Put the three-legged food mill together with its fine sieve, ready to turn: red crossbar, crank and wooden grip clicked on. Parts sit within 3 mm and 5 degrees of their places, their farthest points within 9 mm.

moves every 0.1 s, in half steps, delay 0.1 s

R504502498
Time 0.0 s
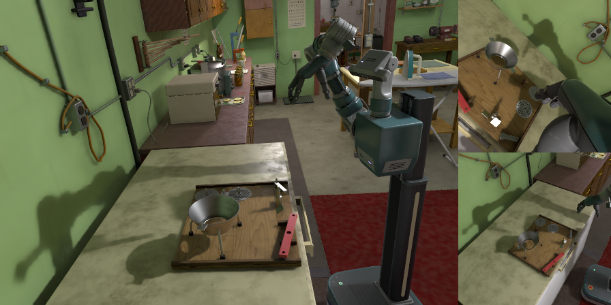C524 R558582528500600500401500486096t515488623i521606624m504606625r487607622l472604602e584561611

R502498497
R504488498e499488502
R504474498e498472503
R504462498e498460503
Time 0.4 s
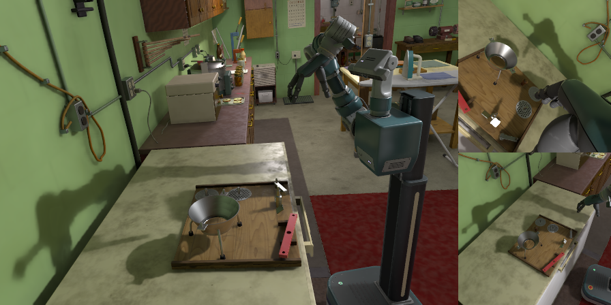C524 R558579528500600500401500486096t515488623i521606624m504606625r487607622l472604602e584558611

R504454498e498458499
R504450498e500458497
R502454497e498458499
R502460497e499458502
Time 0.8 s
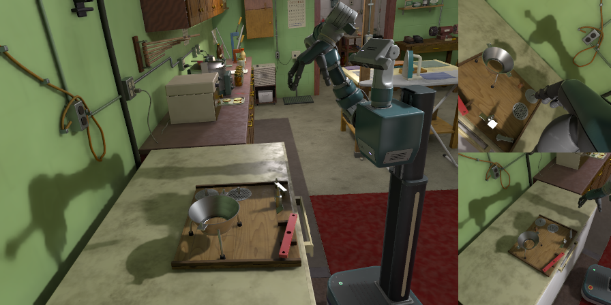C524 R558568528500600500401500486096t515488623i521606624m504606625r487607622l472604602e584548610

R502462497e499460502
R504460498e499460502
R504460498e499460502
R504462498e496460502
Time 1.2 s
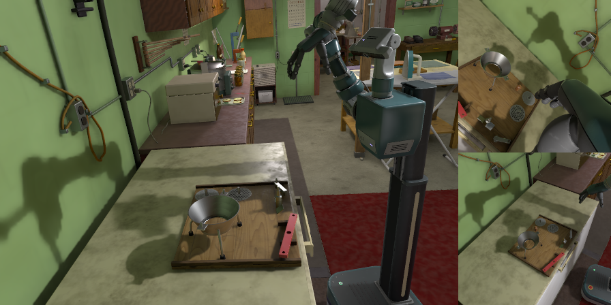C524 R558559528500600500401500486096t515488623i521606624m504606625r487607622l472604602e584539610

R504462498e496460502
R502462497e499460502
R502460497e499460502
R504460498e499460502
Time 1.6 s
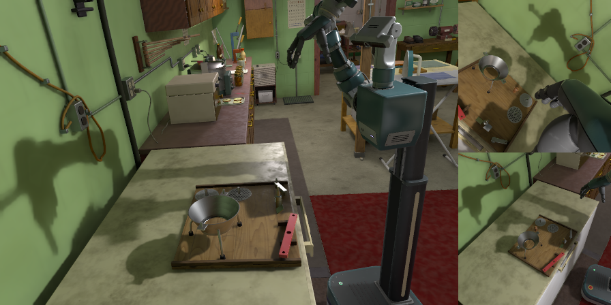C524 R558551528500600500401500486096t515488623i521606624m504606625r487607622l472604602e584530610

R504466498e498462503
R504476498e494464505
Re494480505
hold
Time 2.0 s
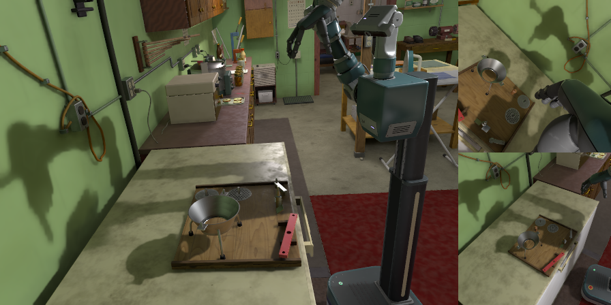C524 R558545528500600500401500486096t515488623i521606624m504606625r487607622l472604602e584523611

hold
hold
hold
R504500498
B500504498
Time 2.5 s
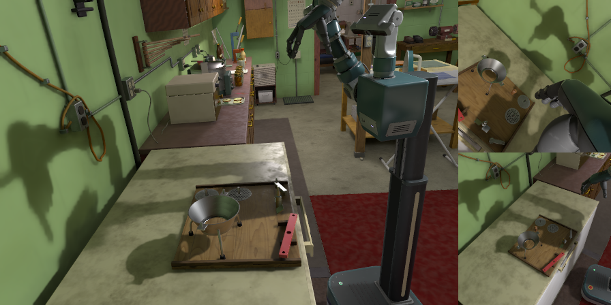C524 R558545528500600500401500486096t515488623i521606624m504606625r487607622l472604602e584523611

B502513494
B503526490
B505537486
B506545482
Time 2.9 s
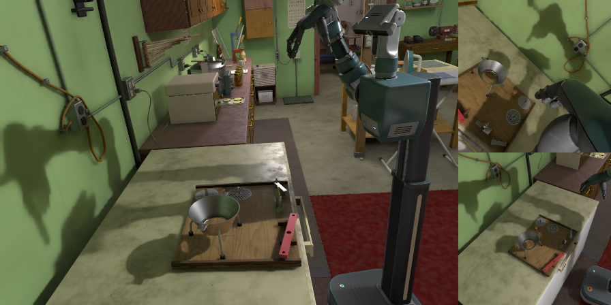C524 R557545521500600500401500488096t515488623i521606624m504606625r487607622l472604602e585523602

B508552479
B508556477
B509558476
B509557476
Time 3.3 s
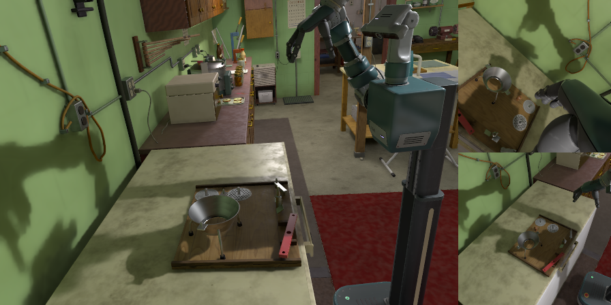C524 R554545503500600501400500495096t515488623i521606624m504606625r487607622l472604602e587524583

B509555478
B508551480
B507544483
B506536486
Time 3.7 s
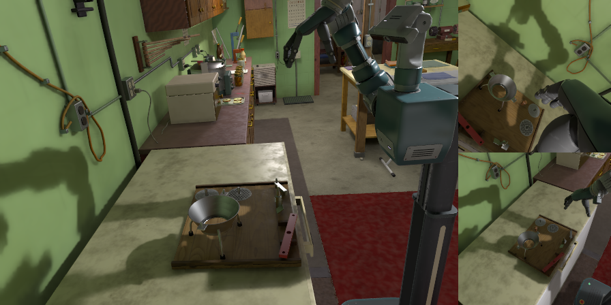C524 R549545485500600501400500502096t515488623i521606624m504606625r487607622l472604602e587524564

B504526489
B502514493
hold
hold
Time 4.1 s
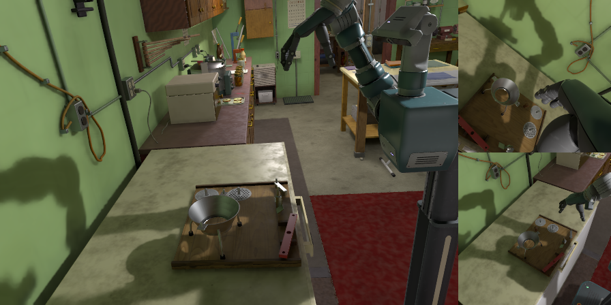C524 R547545480500600501400500504096t515488623i521606624m504606625r487607622l472604602e587524558

hold
hold
hold
hold
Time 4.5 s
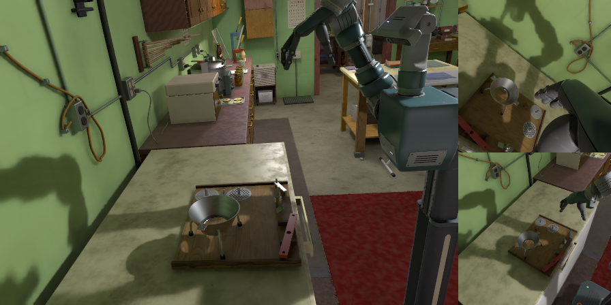C524 R548545481500600500400500504096t515488623i521606624m504606625r487607622l472604602e587524559

hold
hold
hold
hold
Ri501500500m501500500r500484501l500495502
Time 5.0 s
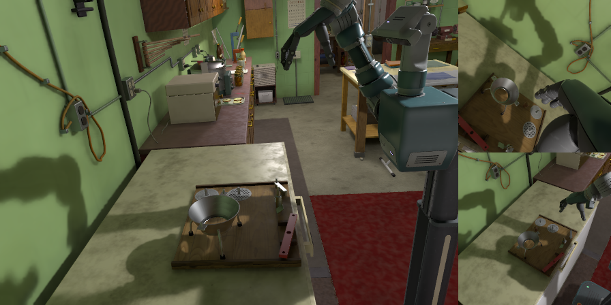C524 R548545481500600501400500504096t515488623i521606624m504606625r487607622l472604602e587524558

Ri502500500r500456492l502471507
Ri502500500m502500500r502438465l506442491
Rr503454448l507442463
Rl505469455
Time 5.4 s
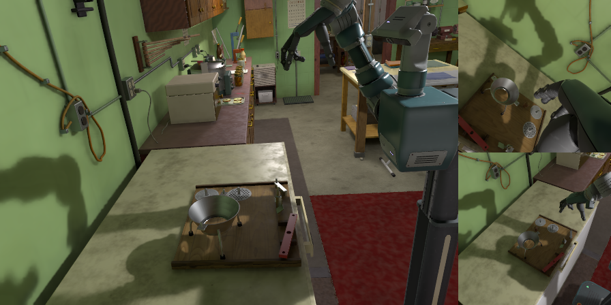C524 R548545481500600500400500504096t515488623i523605624m506606625r489542588l478545593e587524558

Rr501497481l501494468
hold
Rt500501500i500495501m500498500r500501496l500500495
R495512504t500507501i500490501m500493500
